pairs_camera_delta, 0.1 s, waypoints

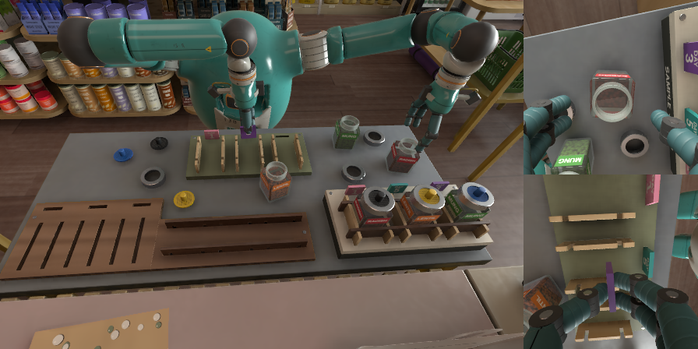R -36 -126 724, 4 59 80, -8 -80 60, 0, tips 0 -8 145, 12 8 146, -12 9 146. L 403 -107 712, -4 64 77, -16 75 -64, 82, tips 0 50 145, 12 -49 147, -12 -49 147. Base. Camera 595, 4 -63 -77

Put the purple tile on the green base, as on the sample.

R: position x=+61 y=-33 z=+33 rotation rx=-0.3 ry=+0.1 rz=-0.1 thumb thumb_x=+0 thumb_y=+29 thumb_z=-20 index index_x=+0 index_y=-24 index_z=-14 middle middle_x=+0 middle_y=-23 middle_z=-13 | L: position x=-1 y=+0 z=+0 rotation rx=+0.0 ry=+0.0 rz=+0.0 grip=+1 thumb thumb_x=+0 thumb_y=+0 thumb_z=+0 index index_x=+0 index_y=+0 index_z=+0 middle middle_x=+0 middle_y=+0 middle_z=+0 | base forward=+1 left=+0 turn_left=+0.0
